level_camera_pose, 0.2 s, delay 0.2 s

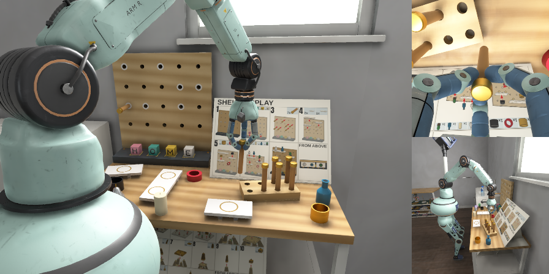R 112 346 889, -1 100 -3, -75 1 67, 9, tips 0 -10 145, 12 7 145, -12 6 145. Base. Camera 502, -1 33 94, 100 2 0
R528587472499600497425501567009t500500500i500500500m500500500 B500500500

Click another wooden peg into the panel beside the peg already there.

R503587488486598512435482574019t500523485i471484477m530484476
